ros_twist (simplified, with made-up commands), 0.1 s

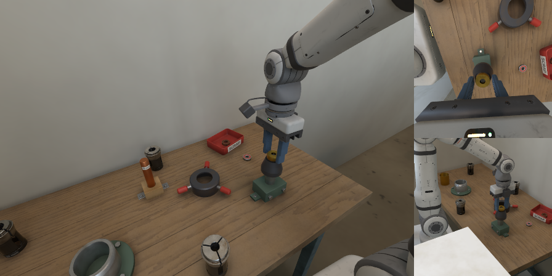R 389 -27 144, -1 0 -100, 100 3 -1, 41. Base. Camera 67 271 468, 79 -28 -54, -38 -92 -7

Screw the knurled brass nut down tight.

twist: {linear: {x: 0.000, y: 0.000, z: 0.000}, angular: {x: -0.01, y: 0.00, z: 1.86}}
gripper: {position: 0.041}
cmd_vel: {linear: {x: 0.000, y: 0.000}, angular: {z: 0.00}}
